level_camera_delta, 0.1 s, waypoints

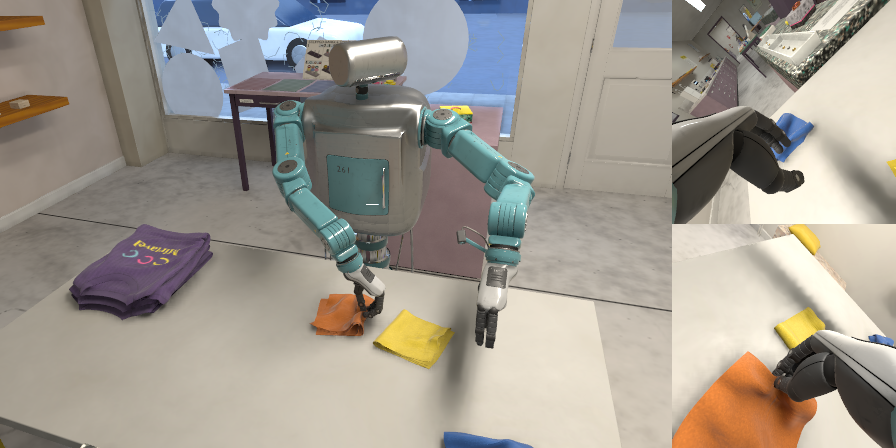R 41 786 980, -20 98 8, 91 22 -35, 0, tips 15 47 122, 23 56 125, 4 56 125. L 267 650 732, 0 100 -1, 33 0 94, 39, tips 15 -20 124, 21 -74 125, 4 -75 126. Base. Camera 1618, -2 48 88, 100 4 0

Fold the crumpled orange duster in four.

R500500500499500499500t504520490i497483492m500490495 L500500500500500501499t500499500i500500500m500500500 B500500500
